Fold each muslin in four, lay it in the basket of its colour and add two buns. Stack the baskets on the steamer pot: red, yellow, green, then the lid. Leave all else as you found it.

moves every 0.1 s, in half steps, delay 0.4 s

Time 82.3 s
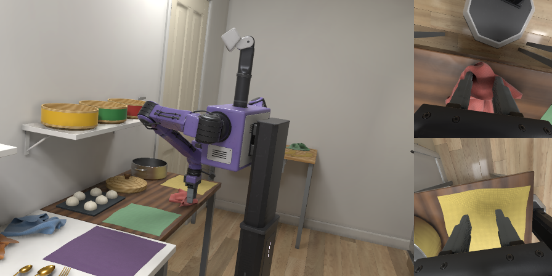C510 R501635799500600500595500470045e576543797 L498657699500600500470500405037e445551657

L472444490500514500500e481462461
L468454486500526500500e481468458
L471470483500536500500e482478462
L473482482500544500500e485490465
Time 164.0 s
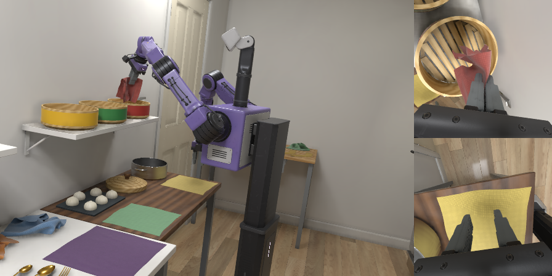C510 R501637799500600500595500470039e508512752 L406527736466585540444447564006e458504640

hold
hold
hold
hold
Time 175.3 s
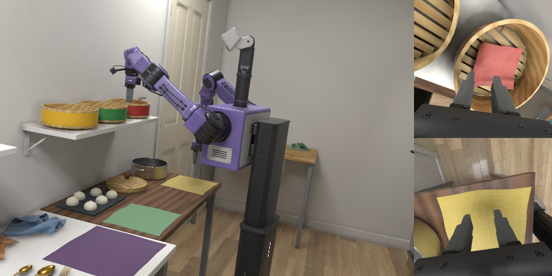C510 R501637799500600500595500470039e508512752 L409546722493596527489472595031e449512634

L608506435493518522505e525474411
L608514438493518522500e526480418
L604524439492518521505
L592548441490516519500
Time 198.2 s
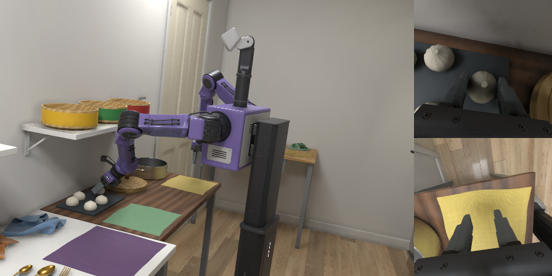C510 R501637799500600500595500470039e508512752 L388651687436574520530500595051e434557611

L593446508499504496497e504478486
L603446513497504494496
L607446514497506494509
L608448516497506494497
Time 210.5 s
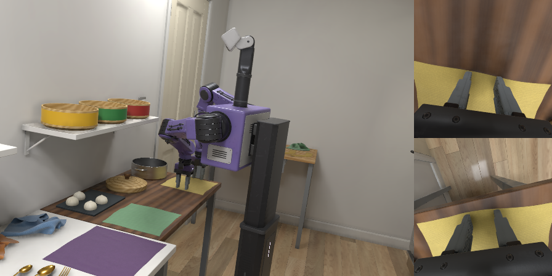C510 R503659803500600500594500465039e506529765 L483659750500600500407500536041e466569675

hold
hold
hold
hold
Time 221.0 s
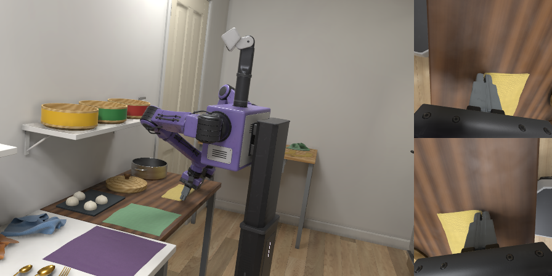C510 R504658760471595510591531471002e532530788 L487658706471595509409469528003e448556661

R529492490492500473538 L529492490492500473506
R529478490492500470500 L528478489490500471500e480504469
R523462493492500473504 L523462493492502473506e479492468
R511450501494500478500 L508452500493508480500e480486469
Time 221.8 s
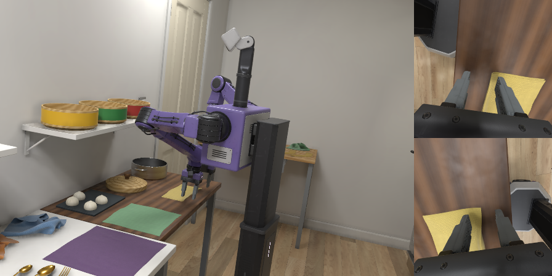C510 R511653757495600502595505470044e520518774 L494653703495600501405495530046e444557654

R500488527 L490490531500546500504e501512501
R503488527 L489492529500546500500
R501488526501500499500 L487492528500548500505
R501490526 L489492529500548500500
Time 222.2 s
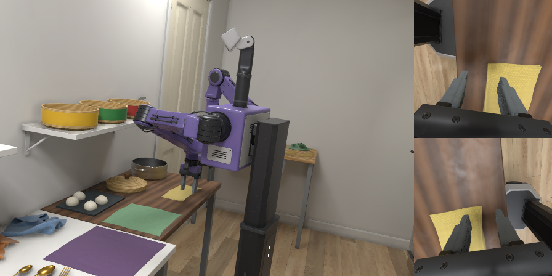C510 R511647760500600501595500470044e516508760 L492647706500600499411500546054e442554651

R501488526504500499500 L489492529501548501504
R501488526 L489492529500546500500e504510507
R503488527e504494483 L489492529500546500504e503514503
R501488526e502494487 L489492529500546500500e504516504
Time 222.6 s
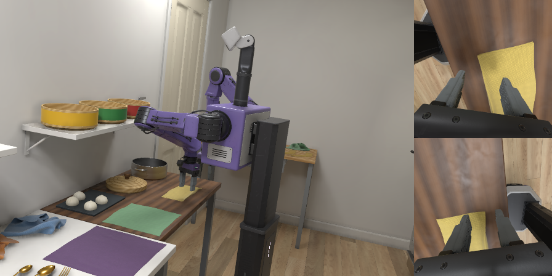C510 R511644765501600502595500470044e516506758 L490646711500600500428500569063e442556652

R501486526501500499500e502492496 L489490529500548500504e505510506
R501490526e500494494 L489492529500548500500e507510507
R501490528503500500500e499496493 L489492529500548500505e507512507
R501488528503500500500e498496491 L489494529503546500500
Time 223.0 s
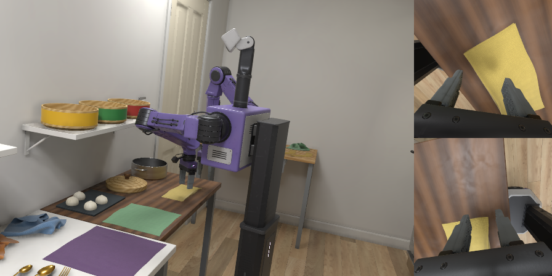C510 R512643769501600503595500470044e517505755 L488644717500600499450500587071e443557653

R500488527e498496491 L490498531503546500503
R500488530504500499500e498498491 L491510535500546500500
R498488534e496500490 L492518542500548500504
R495488539504500499500e493500490 L493528549500548500500
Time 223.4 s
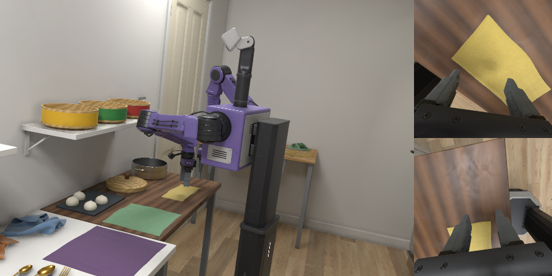C510 R512641774501600504595500470044e517504754 L486643722500600500478500597080e444559655

R495488539504500499500e493502490 L496534549500546500500
R495490534e493502493 L495532542501538501500
R496492525504500499500e495502494 L497524532501530501500
Re496502496 L498512518
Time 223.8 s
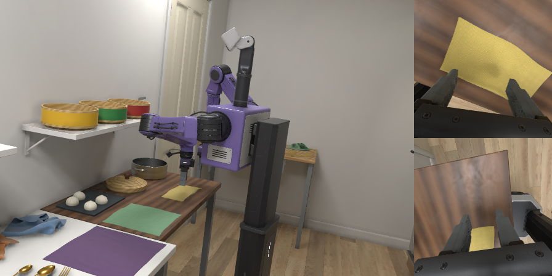C510 R511638780502600506595500470044e516503753 L484644728500600500506500600087e446563657

R500498506 L500506508501508499503
hold
L500500500
hold
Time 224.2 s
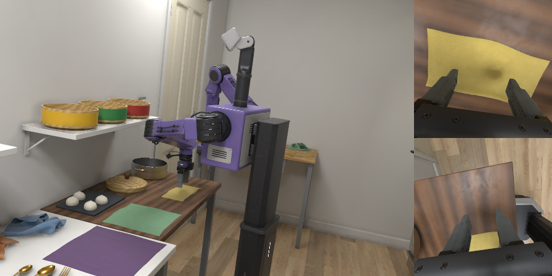C510 R511637785502600508595500470044e515503751 L484650735500600500529500596087e451569662

hold
hold
L500508500
L501516501500502500500
L501530501500506500500
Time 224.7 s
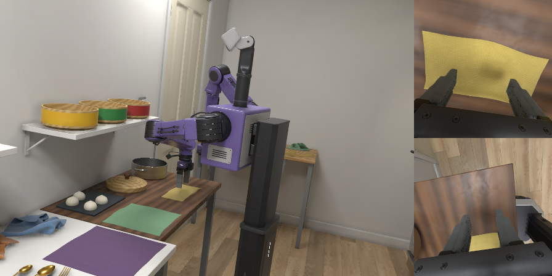C510 R511637786503600509595500470044e515503751 L484650736500600500530500595090e452570662

L503536503500506500500
L501536501
L501530501501502501500
L500522500
L500518500
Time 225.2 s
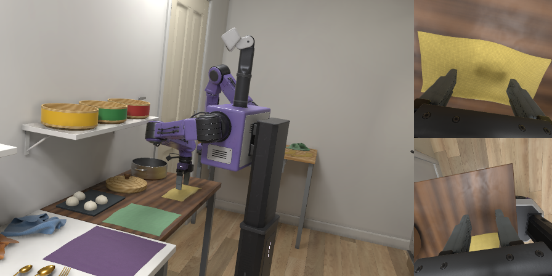C510 R511637786503600509595500470044e515503751 L484654736500600500533500594090e453572663

L500514500500500500500
L500512500
hold
L500504500500500500497
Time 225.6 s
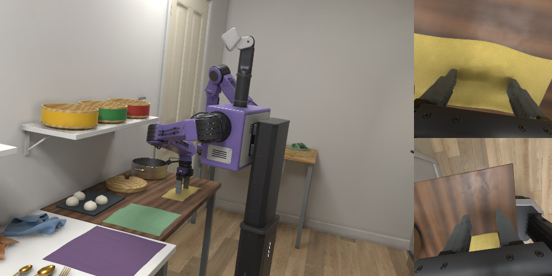C510 R511637786503600509595500470044e515503751 L484658737500600501534499594090e454574664

L500504500500500500496
hold
L500504500500500500503
hold
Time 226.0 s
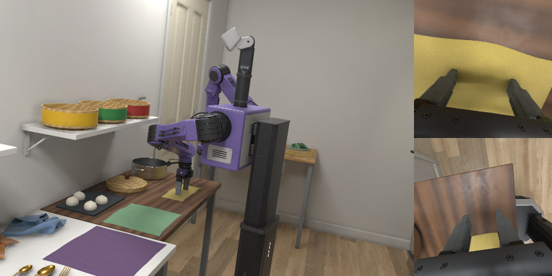C510 R511637786503600509595500470044e515503751 L484660737500600500534500594088e455574664

hold
hold
L499504499500500500490
L499504499500500500490
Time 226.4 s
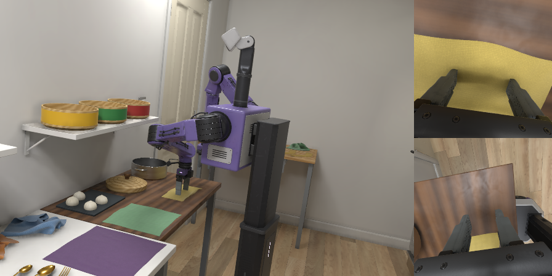C510 R511637786503600509595500470044e515504751 L484660737500600500534500594089e455574664

L499504499500500500490
hold
hold
hold
L499504499500500500504
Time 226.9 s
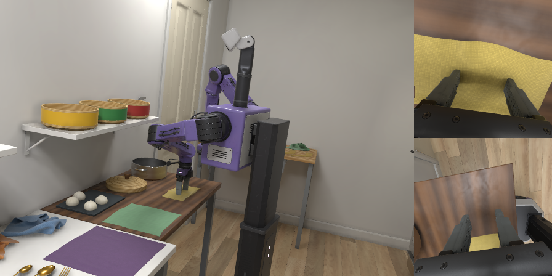C510 R511637786502600509595500470044e515504751 L484660737500600500534500594079e455574664

hold
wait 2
L499504499500500500493
hold
hold
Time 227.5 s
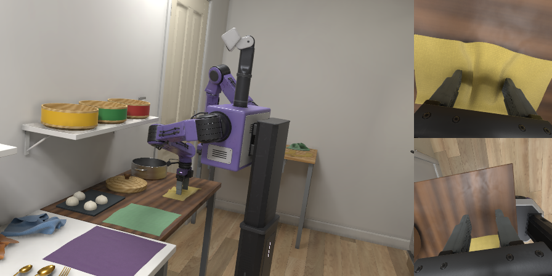C510 R511637786502600509595500470044e515503751 L484660737500600500534500594073e455574664

L500504500
L500504500500500500493
hold
hold
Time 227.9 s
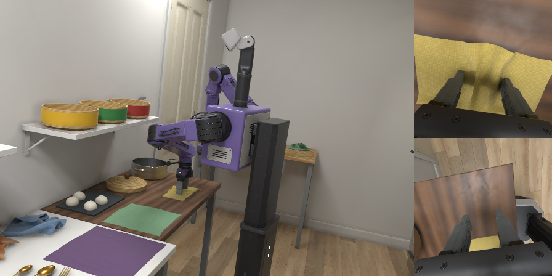C510 R511637786502600509595500470044e515503751 L484660737500600500534500594066e455574664

hold
L499504499500500500492
hold
hold
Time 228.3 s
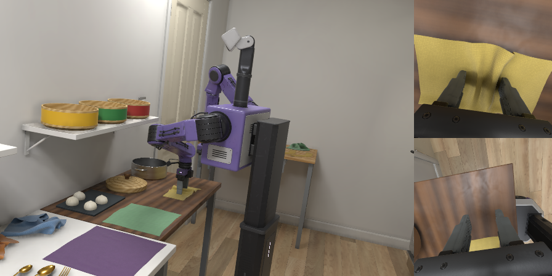C510 R511637786503600509595500470044e515503751 L484660737500600500534500594060e455574664

hold
L500504500500500500493
Le500510494
hold
hold
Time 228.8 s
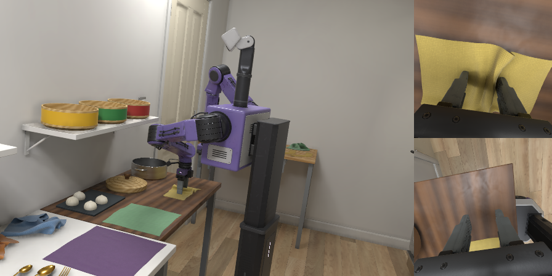C510 R511637786502600509595500470044e515503751 L484660737500600500534500594052e455574664

hold
hold
L501504499500500500493
hold
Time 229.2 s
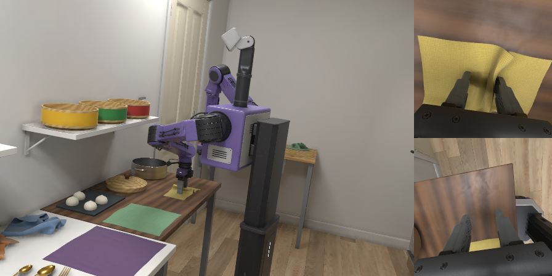C510 R511637786503600509595500470044e515503751 L484660737500600500534500594045e455575664

hold
hold
L499504499500500500493
hold
hold
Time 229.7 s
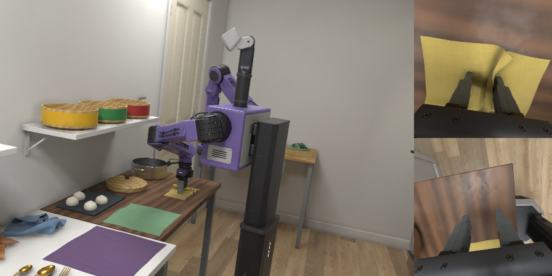C510 R511637786503600509595500470044e515503751 L484660737500600500534500594038e455575664

hold
L500504500500500500492
hold
hold
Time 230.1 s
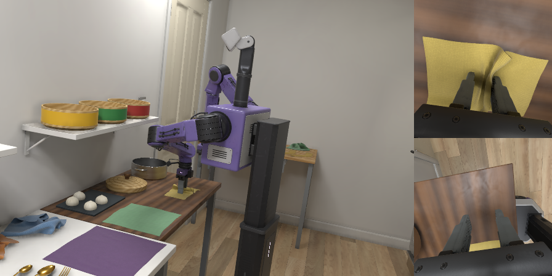C510 R511637786502600509595500470044e515503751 L484660737500600500534500594032e455575664

hold
L500504500500500500493
hold
hold
hold
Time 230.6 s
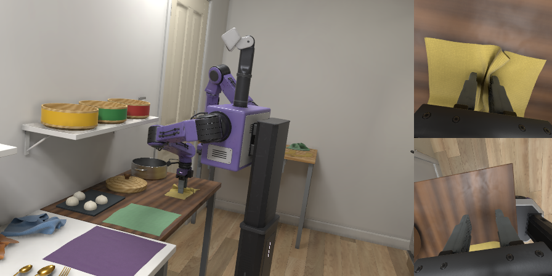C510 R511637786503600509595500470044e515503751 L484660737500600500534500594024e455575664

L500504500500500500492
hold
hold
hold
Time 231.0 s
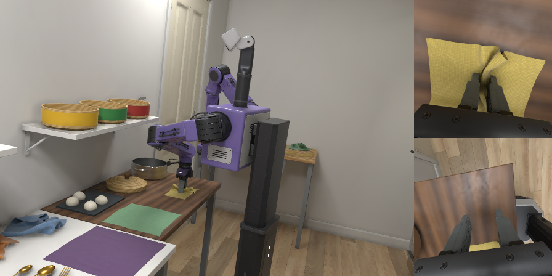C510 R511637786502600509595500470044e515503751 L484660737499600500534500594018e455575664

L501502499501500499497
L501502499501500499497
hold
L500502500499500499500
hold
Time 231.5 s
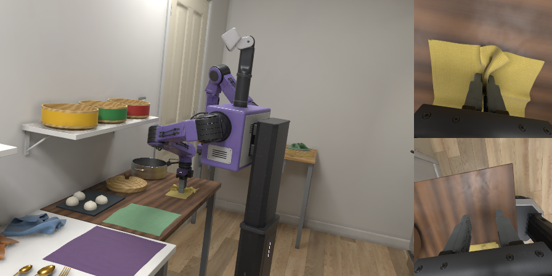C510 R511637786502600509595500470044e515503751 L484660737499600500534500594010e455575664

hold
hold
hold
hold
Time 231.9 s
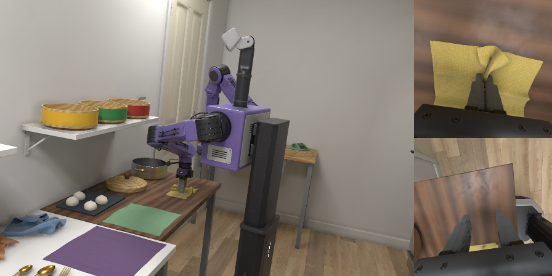C510 R511637786503600509595500470044e515503751 L484660737500600501534500594005e455575663

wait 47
L500500500
hold
hold
L500500500500500500495
hold
hold
hold
hold
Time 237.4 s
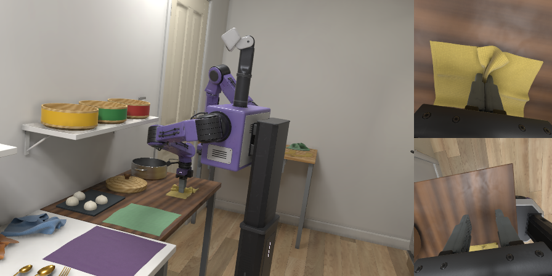C510 R511637786503600509595500470044e515504751 L484660737500600500534500594005e455575664

hold
L501502499500500500510
L501504499500500500522
hold
L500504500500500500512
hold
L500504500500500500513
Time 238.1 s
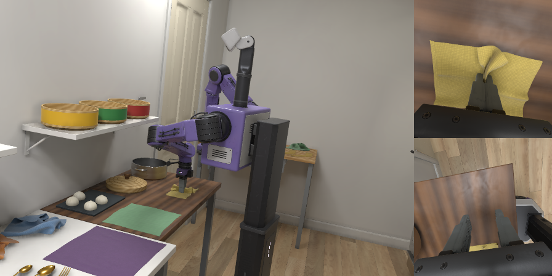C510 R511637786503600509595500470044e515503751 L484660737500600500534500594011e455575664

hold
L499504499500500500512
hold
L499504499500500500512
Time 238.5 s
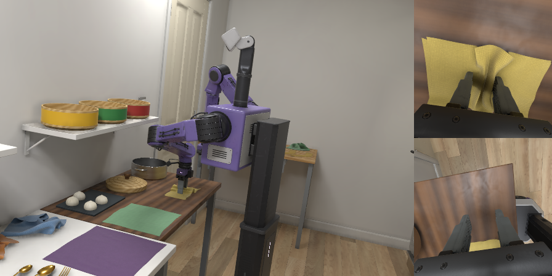C510 R511637786502600509595500470044e515503751 L484660737500600500534500594037e455575664

hold
L499504499500500500511
hold
L500504500500500500506
